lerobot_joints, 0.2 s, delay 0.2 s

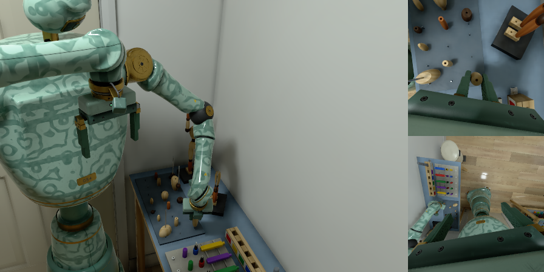R joints 123 17 -93 101 -94 109 -132, 348 -18 645, 0 1 -100, 0 -100 -1, 110. L joints 25 52 -79 83 73 -80 29, 214 395 73, -30 23 -93, 61 79 0, 24. Torso joints 515. Base. Camera 965 -336 1080, -61 60 -51, 67 74 7
{"right_j1.pos": 123.3, "right_j2.pos": 16.6, "right_j3.pos": -93.2, "right_j4.pos": 101.0, "right_j5.pos": -94.1, "right_j6.pos": 109.5, "right_j7.pos": -131.7, "right_grip.pos": 100, "left_j1.pos": 25.5, "left_j2.pos": 51.6, "left_j3.pos": -79.3, "left_j4.pos": 82.7, "left_j5.pos": 73.4, "left_j6.pos": -80.2, "left_j7.pos": 28.6, "left_grip.pos": 22, "t1.pos": 514.6, "forward.pos": 0.0, "left.pos": 0.0, "turn_left.pos": 0.0}

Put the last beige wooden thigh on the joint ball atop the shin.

{"right_j1.pos": 123.3, "right_j2.pos": 16.6, "right_j3.pos": -93.2, "right_j4.pos": 101.0, "right_j5.pos": -94.1, "right_j6.pos": 109.5, "right_j7.pos": -131.7, "right_grip.pos": 100, "left_j1.pos": 26.8, "left_j2.pos": 66.8, "left_j3.pos": -77.8, "left_j4.pos": 97.6, "left_j5.pos": 77.5, "left_j6.pos": -83.6, "left_j7.pos": 25.1, "left_grip.pos": 0, "t1.pos": 514.6, "forward.pos": 0.0, "left.pos": 0.2, "turn_left.pos": 0.0}
